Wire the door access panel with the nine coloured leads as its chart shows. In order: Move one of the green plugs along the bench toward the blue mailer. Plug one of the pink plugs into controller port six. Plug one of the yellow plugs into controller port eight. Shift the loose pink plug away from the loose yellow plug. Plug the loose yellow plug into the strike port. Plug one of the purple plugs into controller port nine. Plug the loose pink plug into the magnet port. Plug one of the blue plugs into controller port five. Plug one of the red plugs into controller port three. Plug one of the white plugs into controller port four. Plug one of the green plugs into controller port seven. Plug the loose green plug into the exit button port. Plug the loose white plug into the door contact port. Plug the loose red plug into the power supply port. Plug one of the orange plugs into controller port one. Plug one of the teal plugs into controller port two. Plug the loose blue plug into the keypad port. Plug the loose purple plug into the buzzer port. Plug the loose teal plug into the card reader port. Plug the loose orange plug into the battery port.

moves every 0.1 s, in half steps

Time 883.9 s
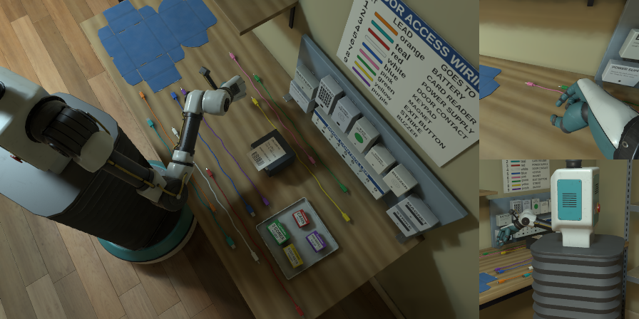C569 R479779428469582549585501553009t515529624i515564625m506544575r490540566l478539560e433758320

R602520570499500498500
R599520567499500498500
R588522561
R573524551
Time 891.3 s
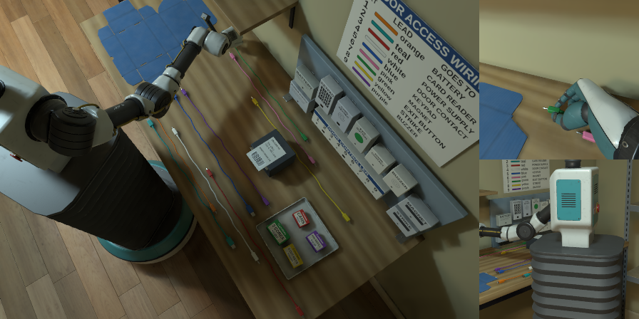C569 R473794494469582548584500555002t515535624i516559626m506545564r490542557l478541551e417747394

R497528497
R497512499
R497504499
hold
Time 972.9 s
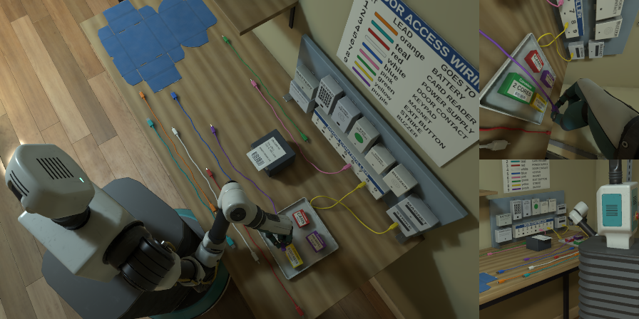C569 R520777284519577439595501530001t517535624i517558626m507545563r490543556l478542551e453794265

R523500504499482498500
R542500508500470496500
R556498513498462494500
R570498525496452495500t500513496i502485494
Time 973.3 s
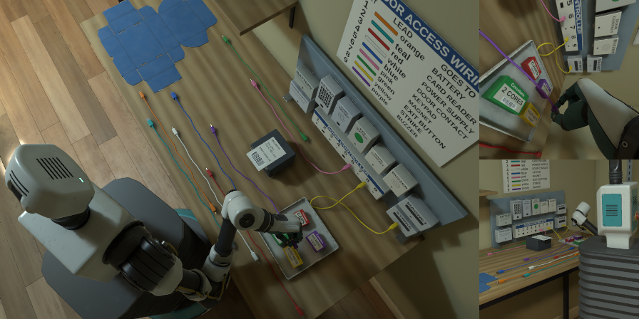C569 R530777286534575443587499550001t517535624i517558626m507545563r490543556l478542551e460791253

R575496538493444498500t501516495i503482493
R576496548491440505500t501518493i503479491
R575494555488440509500t502522492i503477490
R573494556488442513500t503524490i502475488
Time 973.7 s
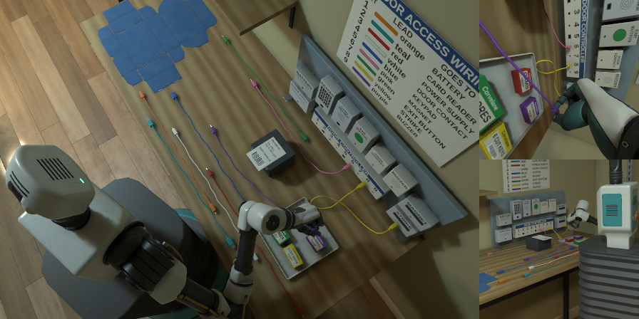C569 R547777295552573455560507580001t515535624i518557626m507545563r490543556l478542551e479778235

R568492555489442515500t504526488i503472486
R565492552489440517500i504473486
R558492550491440516500
R551496544494440517500t505526489
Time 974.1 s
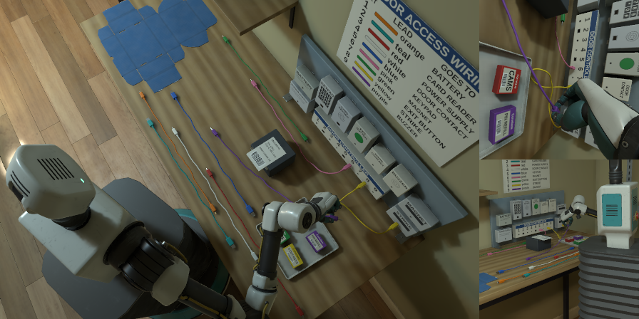C569 R559777306558577471522519596000t515536624i517557625m507545563r490543556l478542551e493762230

R546496542498440518500
R545496534502440516500
R545496528507440512500
R550496524514442508500
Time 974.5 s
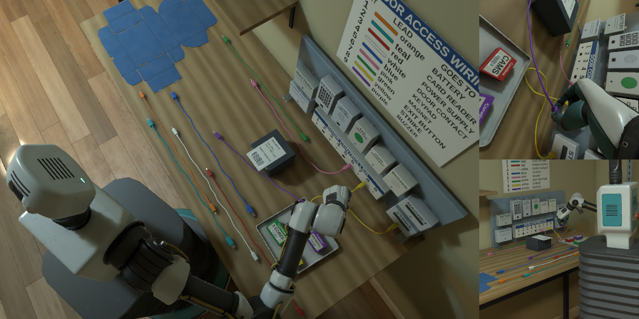C569 R569777313556583496480518596000t516535624i517557625m507545563r490543556l478542551e501754233

R555494521520444501500
R555494520523454498500
R550498519524464495500t504524490i504476489
R540502519521474494500t503521492i503479491
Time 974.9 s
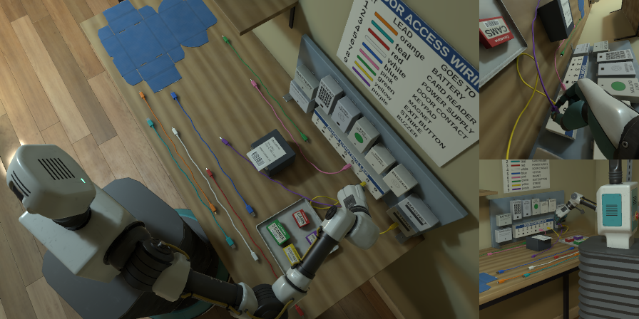C569 R580777318554580525452504588001t516535624i517557625m507545563r490543556l478542551e505752239

R532506517517482494500t502513496i501487495
R522504513510490494500t502512496
R512504508505494496500
R503500503i502488496
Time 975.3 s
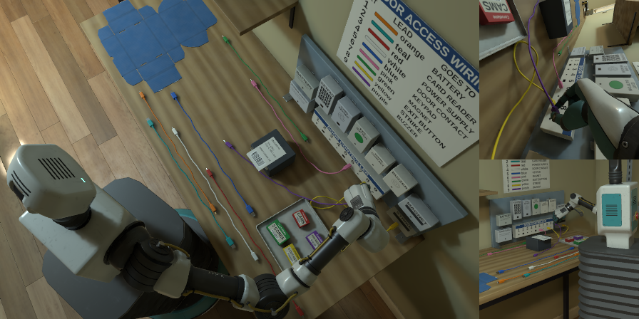C569 R585779321554577534446500584001t517535624i516557625m507545563r490543556l478542551e506753246

hold
hold
hold
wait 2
R497496497
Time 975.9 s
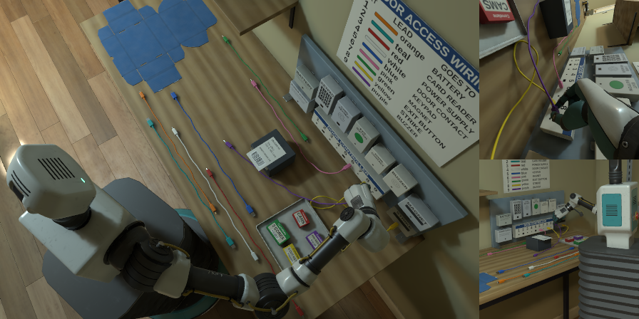C569 R585779321554577534446500584001t517535624i516558626m507545563r490543556l478542551e506753246

R496494495
Rt500512497i502486495
hold
hold
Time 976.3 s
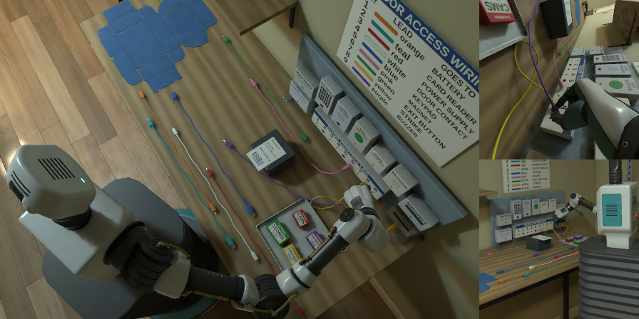C569 R585778320554577534446500584001t517535624i516558626m507545563r490543556l478542551e506753246

hold
R498506501502498499500
R500516500503496497500
R502520499503496497500
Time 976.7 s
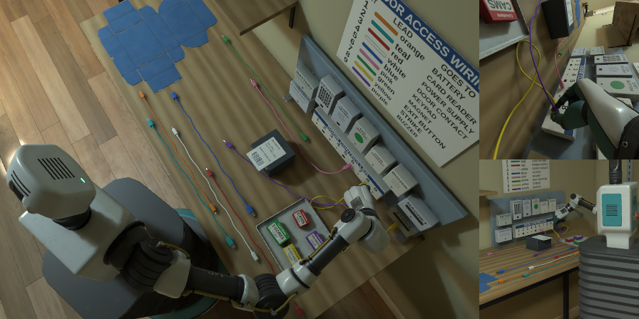C569 R585780320554576536445500584001t516535625i516558626m507545563r490543556l478542551e506753246

R503518501
R503512501501498497500
R501510502501496497500
R503506501
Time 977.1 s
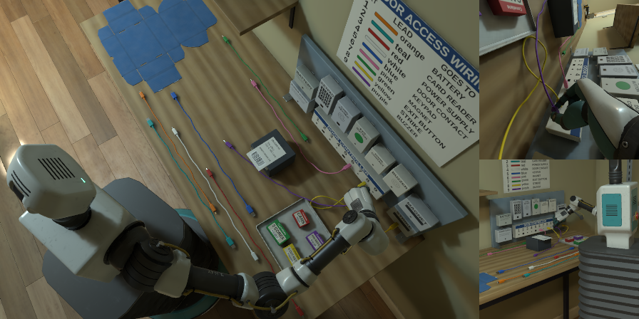C569 R586784321555575538443500582001t516535625i516558626m507545563r490543556l478542551e506754247

R501506502
R501502502
R501500502
R503496503
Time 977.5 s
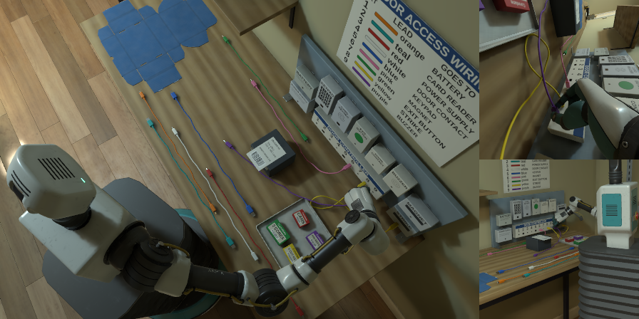C569 R587785321554575538443500582001t516535625i516558626m507545563r490543556l478542551e506755250

R503496503
R504496505
R504496505
R506494504499498498500
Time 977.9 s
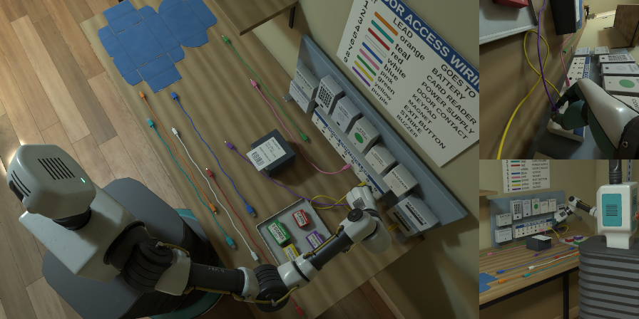C569 R589785322554575538443500582001t516535625i516558626m507545563r490543556l478542551e506755252

R506494504499496498500
R508494505499494496500t499514495i502485494
R507496506497494497500t499516494i503482493
Rt499519493i504480492
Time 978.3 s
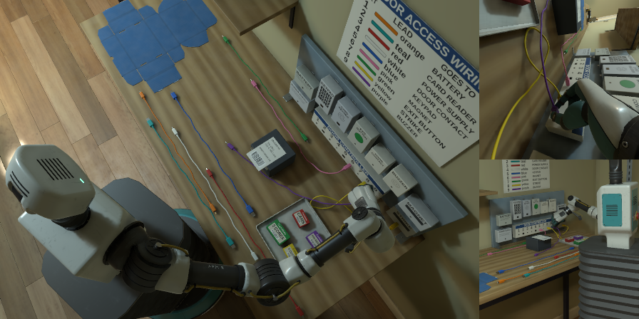C569 R590785323554574539440502580001t517535624i516558625m507545563r490543556l478542551e508754257

R501496504t500522491i504477490
Rt500524490i504475488
Rt500526488i501472486
hold
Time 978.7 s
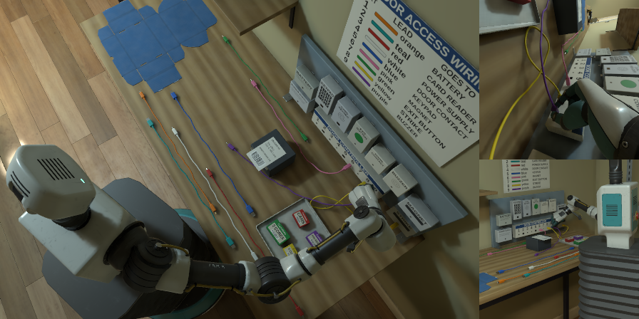C569 R590785323554575539440502580000t517536624i517558626m507545563r490543556l478542551e508754257

Rt501526489
hold
R501496504t503531485i506467482
R504496505499498498500t503533484i506466481
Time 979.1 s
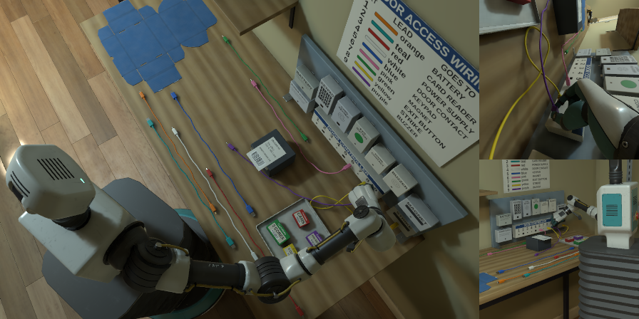C569 R590785323554575539439502580000t517536624i517557626m507545563r490543556l478542551e508753258

R507494506
R511494506499496496500
R514494508497494497500i507466480
R514496509497494497500
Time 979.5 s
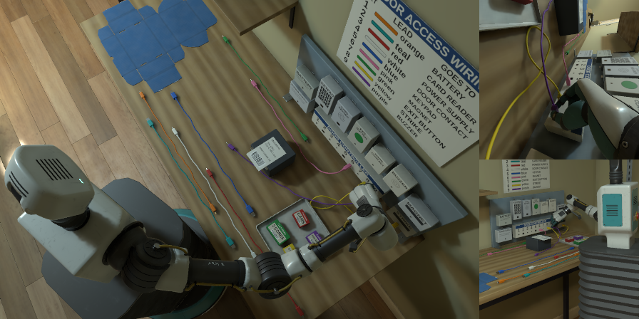C569 R591785323553575539437504578000t518537624i516557625m507545563r490543556l478542551e509752261

R517496511499496496500
R519496510498496494500
R517496511
R512494508499498496500
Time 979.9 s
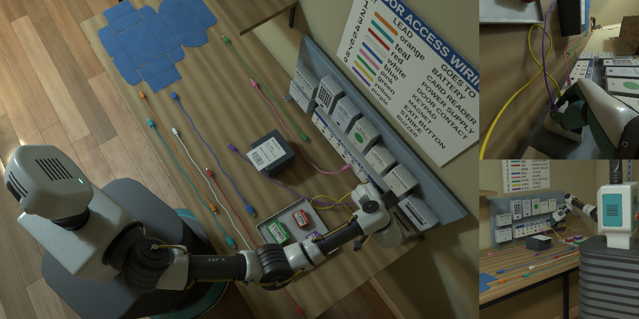C569 R592785324552575540434506575000t521537624i516557625m507545563r490543556l478542551e510750266

R509494507
hold
hold
R504494505
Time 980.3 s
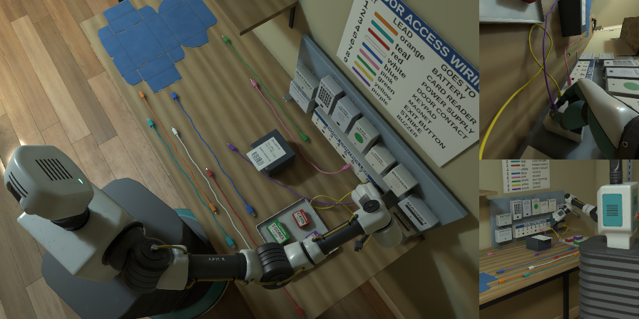C569 R592785324552575540433507574000t521537624i516557625m507545563r490543556l478542551e510749266

R499496503
R496496500
R490496497
R491494499500500500500t500533483i507466481
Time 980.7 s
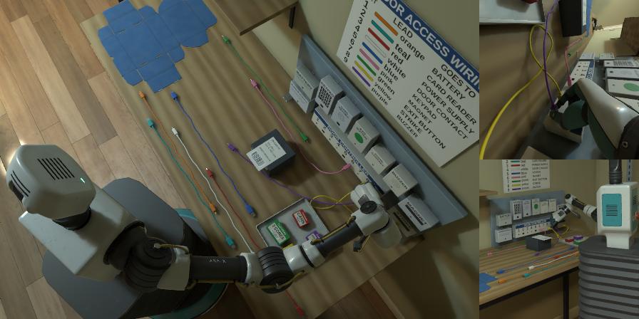C569 R592785324553575540434507575000t520536624i516557625m507545563r490543556l478542551e509751263

Rt500530485i506469483
R494494500t499525489i505474488
Rt500529486i506471485
Rt501532484i507468483
Rt500517494i503482493
Rt500499500i501500500
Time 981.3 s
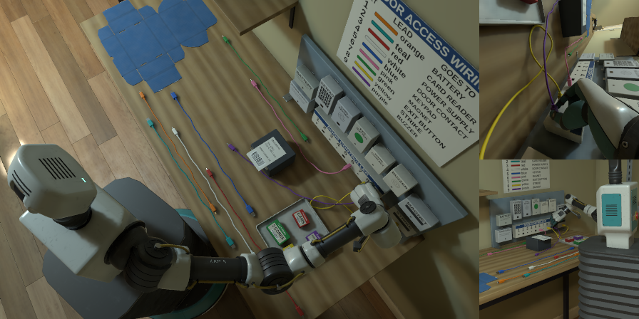C569 R592785324553575540434507575000t520536624i516558625m507545563r490543556l478542551e509751263

Rt500498500i500502500
Rt500496500i500504500
Ri499504500
Rt500498500
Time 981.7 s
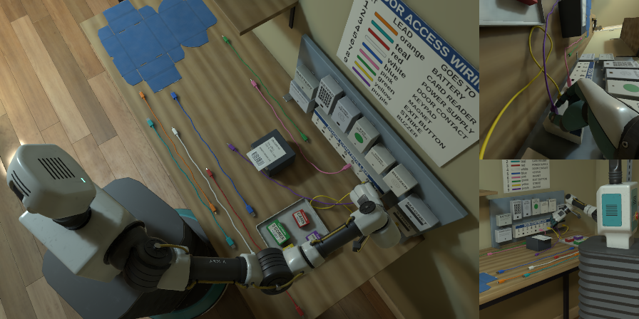C569 R591785324553575540434507575007t520532624i516562626m507545563r490543556l478542551e509751263

hold
Rt498499500m500499505r500498504l501498502
R492488497t497499500m500499504r500499504l500499503
R484474491t496499500m500499508r500498507l501498506
R471462492499504503500r500500504l500499504
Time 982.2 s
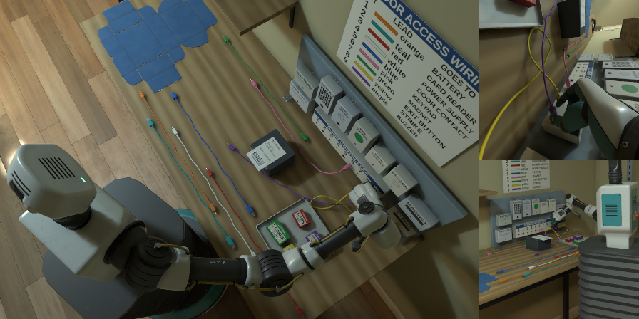C569 R590783323553575540434507575008t517530624i515563626m507544567r490541560l478540554e509752260

R456458502495512508500r500500504
R441462520491524516500t499499500i500502500m499500502r500500502l500500502
R429470538487532522500m499500502r500500502
R423480551486540529500r500500502
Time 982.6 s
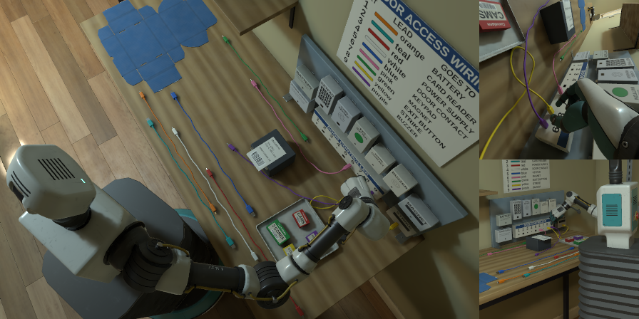C569 R580777326550582528444506583009t515530624i515564626m506543572r490541564l478540558e506755255

R423486555485544534500m500500502r500500502l500500501
R429490555488546535500r500499501
R430492557490546536500r500499501l501500501
R431496554492544535500
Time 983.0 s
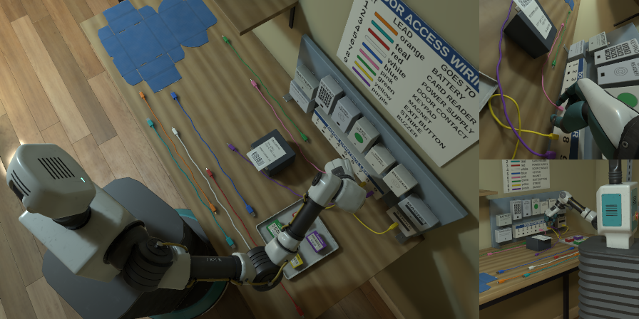C569 R565776336534594507471504596010t515529624i515565626m506543574r490540566l478540559e502763267

R434494551495538532500
R444496543497530525500
R454496535498522518500
R468496523500514511500
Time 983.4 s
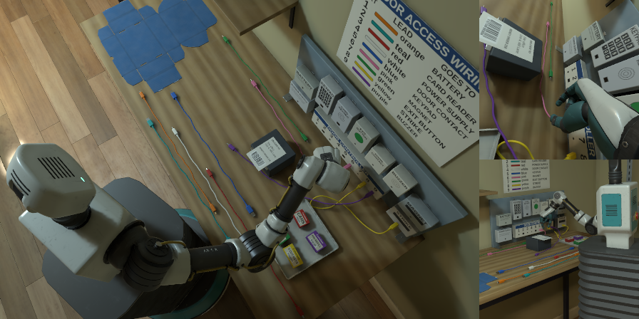C569 R553776345517598498493503600010t515529624i515565626m506543574r490540566l479540559e497767278

R483496511
hold
hold
B500501500
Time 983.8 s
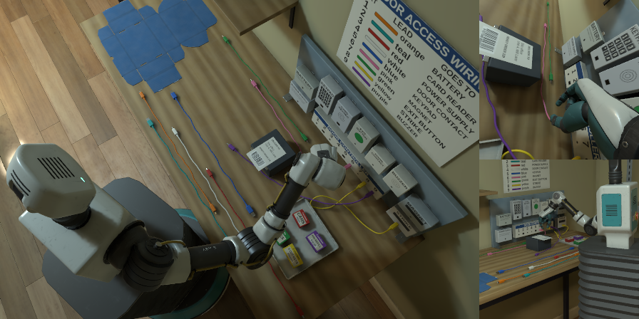C569 R551776347515599498495503600010t515529624i515565626m506543574r490540566l479540559e496768280

B503508500
B508522501
B514537502
B518548502
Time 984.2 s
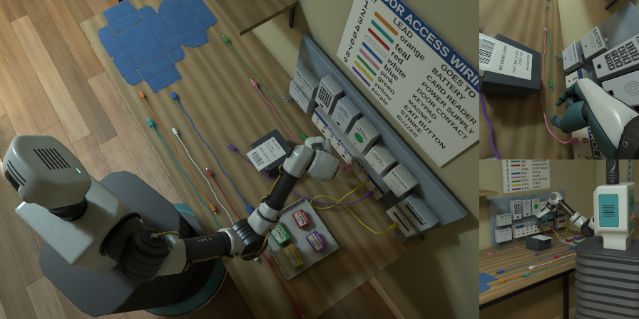C569 R545776356515599498495502600010t515529624i515565626m506543574r490540566l479540559e491768288

B520553502
B520553502
B517547502
B513536502
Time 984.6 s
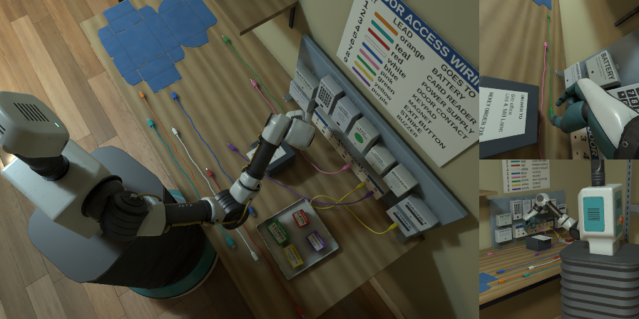C569 R532776378515599498494503600010t515529624i515565626m506543574r490540566l479540559e480768308

R503498490 B508522501
hold
hold
hold
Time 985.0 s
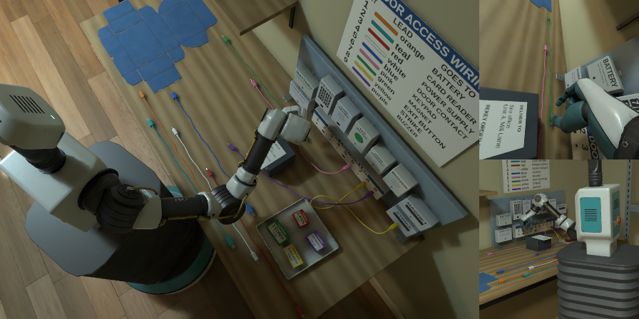C569 R531776380515599498494503600010t515529624i515565626m506543574r490540566l479540559e477767312

hold
hold
hold
hold
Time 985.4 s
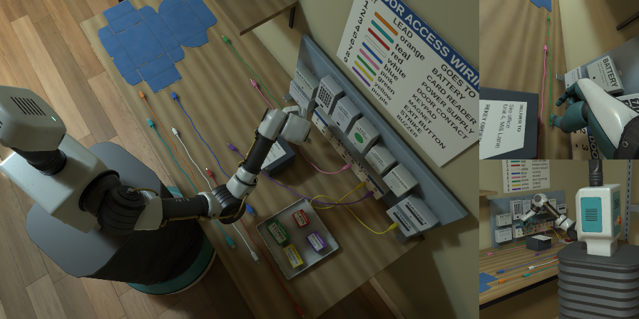C569 R531776380515599498494503600010t515529624i515565626m506543574r490540566l479540559e476768313

hold
hold
R491496514500504504500
R481496535501510508500
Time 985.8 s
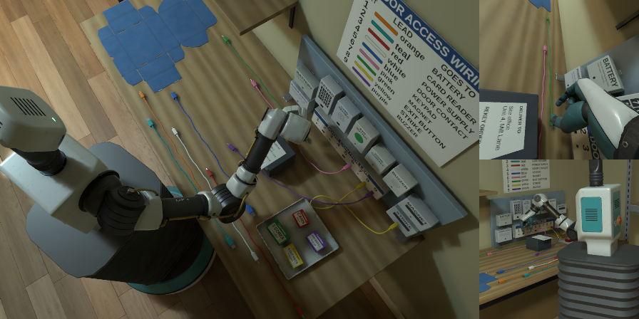C569 R530776382513599498496503600010t515529624i515565626m506543574r490540566l479540559e476768314

R473496558501520515500
R467498571502528521500
R462498579504536526500
R461498583506542532500
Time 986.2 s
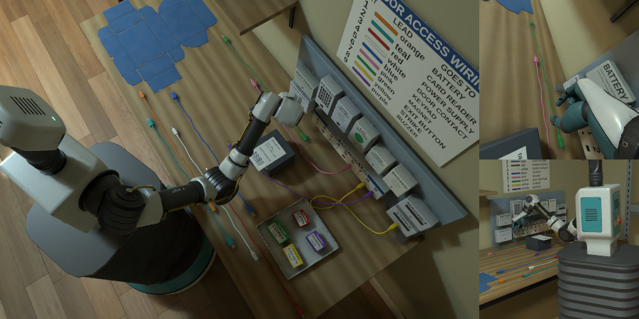C569 R523776396497600499517502599010t515529624i515565626m506543574r490540566l479540559e471767328

R463498581509544533500
R464498578512544532500
R464498574516544530500
R463498572518544530500
